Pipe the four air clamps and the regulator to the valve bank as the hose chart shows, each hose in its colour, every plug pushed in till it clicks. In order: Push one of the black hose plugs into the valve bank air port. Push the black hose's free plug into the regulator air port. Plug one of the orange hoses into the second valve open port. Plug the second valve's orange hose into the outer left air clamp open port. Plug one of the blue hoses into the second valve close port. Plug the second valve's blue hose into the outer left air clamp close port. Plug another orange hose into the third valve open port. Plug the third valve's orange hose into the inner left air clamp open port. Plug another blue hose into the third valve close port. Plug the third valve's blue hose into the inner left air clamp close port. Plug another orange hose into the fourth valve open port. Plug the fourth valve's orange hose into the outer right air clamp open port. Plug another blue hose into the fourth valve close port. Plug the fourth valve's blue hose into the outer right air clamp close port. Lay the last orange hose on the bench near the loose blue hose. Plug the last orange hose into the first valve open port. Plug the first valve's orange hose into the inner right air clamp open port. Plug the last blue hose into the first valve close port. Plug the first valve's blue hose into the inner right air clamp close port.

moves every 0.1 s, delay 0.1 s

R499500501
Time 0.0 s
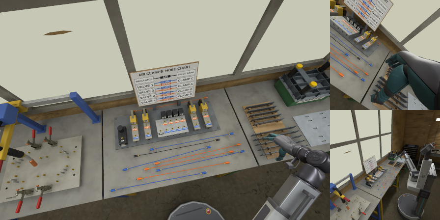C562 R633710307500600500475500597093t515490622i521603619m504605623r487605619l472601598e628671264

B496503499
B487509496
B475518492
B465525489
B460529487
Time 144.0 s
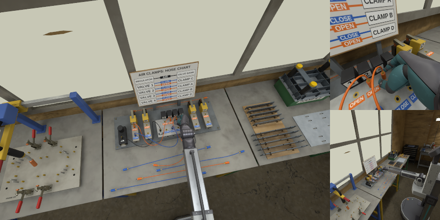C562 R516772378445574538561504579007t514528622i515568623m507534578r491530571l483531561e531735310

Ri500498500m500503505r500501503l500500506
Rm500501503r500501503l500500504
Rm499501505r500501503l500500504
Rr500501503
Rl500501502
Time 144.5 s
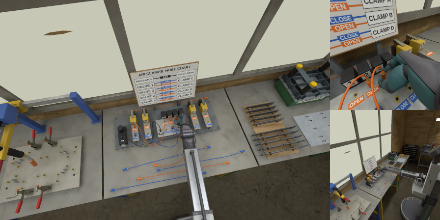C562 R516772378445574538561504579007t515529622i515566623m506536586r492531577l483531568e531735310

R502497499t500501500i500499500l500502503
R505493497l500501501
R511488495499499499500l500501501
R517481492499497497500
R524476491499493494500
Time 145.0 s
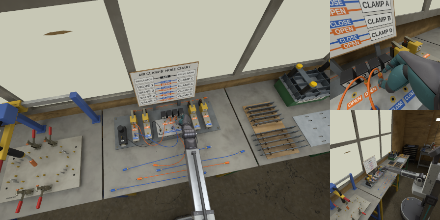C562 R520767376446575537559504580006t515530622i515565623m506536586r492532578l482532570e535730308

R530475490499490491500
R532473489499488489500
R532471489498487488500
R525467489498488491500
R513460488499490496500
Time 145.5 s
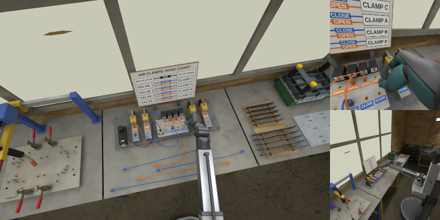C562 R536752369454586524541497591006t515530622i515565623m506536586r492532578l482532570e549713305

R499462481500493501500
R485472471500494503500
R476483463500494504500
R472494459500494504500
R470501456500494504500
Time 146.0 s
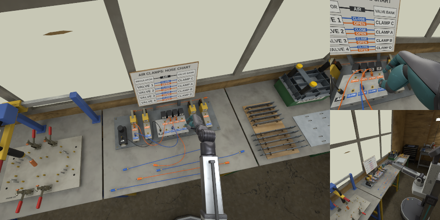C562 R527739353448584519530498595006t515530622i515565623m506536586r492532578l482532570e547703291

R469504454499494504500
R470506455499494503500
R470509456500494503500
R471514457500494504500
R472518458499494504500
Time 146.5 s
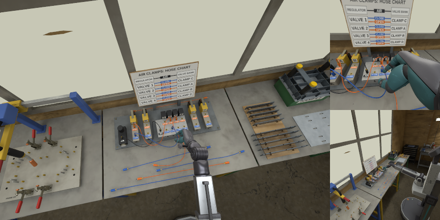C562 R510743329442580513520498598006t515530622i515565623m506536586r492532578l482532570e538708269

R472522459499494504500
R472524459499494504500
R473525461499494504500
R474527461500494503500
R478531465500494503500
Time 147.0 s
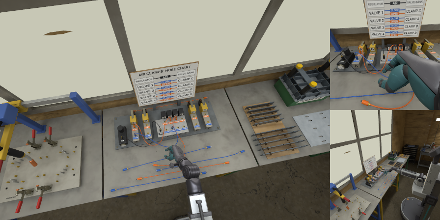C562 R494755307436576507510499599006t515530622i515565623m506536586r492532578l482532570e530720251

R482535472499495503500
R486537480499496503500
R490538485500496502500
R494532489500496502500
R496523493
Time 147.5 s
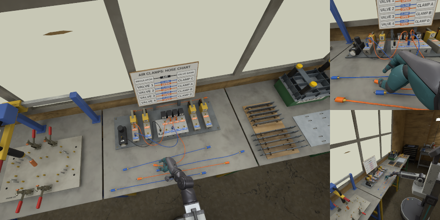C562 R486774296432573502502499600006t515530622i515565623m506536586r492532578l482532570e527736243

R498513497
hold
hold
hold
hold
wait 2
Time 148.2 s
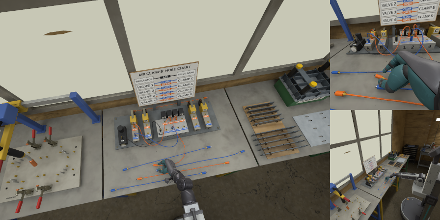C562 R485777295432573501501500600006t515530622i515565623m506536586r492532578l482532570e527739242

hold
R500501501
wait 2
R501500501
hold
R500501502
R497504504500501500500
R493508506499503500500
R489513508499506500500
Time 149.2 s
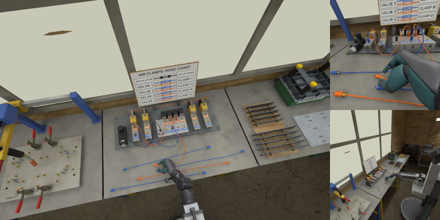C562 R484779296432573502503500600006t515530622i515565623m506536586r492532578l482532570e525741243

R486516509500507500500
R491515506500505500500
R497514503
R500511501
R500508501
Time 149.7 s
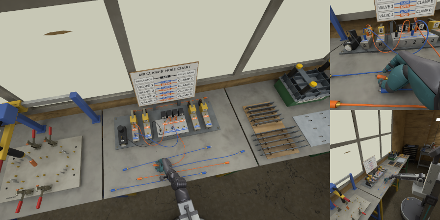C562 R480786299432573507510500599006t515530622i515565623m506536586r492532578l482532570e520747244

R501507501
R501506500
hold
hold
Rt496499500
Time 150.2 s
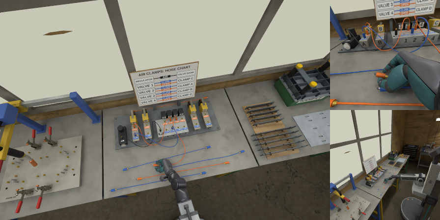C562 R480788299432573507511500599005t518531622i516565623m506536586r492532578l482532570e520748244

hold
Rt496500500i499498499
Rt497504500i500495499
Ri500497499
Ri499500500
Rt497504500
Rt497504500
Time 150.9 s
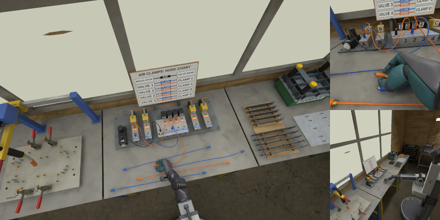C562 R480788299432573507511500599002t518533622i516564622m506536586r492532578l482532570e520748244

Rt497504500i499500500
Rt497504500
Rt497505500i500499500
hold
Rt496500499i500497499
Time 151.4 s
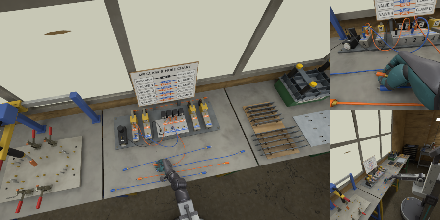C562 R480788299432573507510500599000t519537623i516564622m506536586r492532578l482532570e520748244

Rt497506497i500496499r500499499
Rt497512495i501489498m501499496r500499496l501499497
Rt499517493i502484496m501498496l501499496
Rt499515494i502485496m500498496r500499496l502499496
Rt499515494i502484496m500498496r500499496l502499496
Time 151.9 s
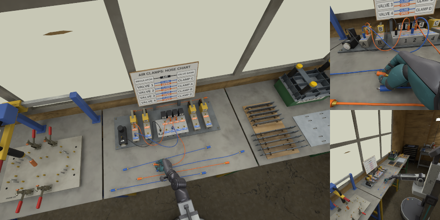C562 R480788299432573507511500599000t518539621i516563622m507535583r492531575l483531567e520748244

Rm500498496r500499496l501499496
Rt499516493m500499496r500499496l501499496
Ri502484495m500499496r500499496l501500497
Rm500499496r500499496l500500497
R499502501t499516494i502484496m501499496r500499496
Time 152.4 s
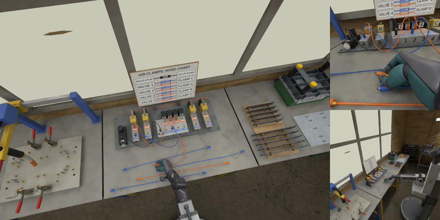C562 R480788299432573507511500599000t518540621i516563622m506532576r492529570l484530560e520748244

R499501501m501499496r500499496l500500498
R499500501m500500496r500500496l500501499
R500499501
R500496501
R500491501t499512496i501491498m500500498r500500497l500500499
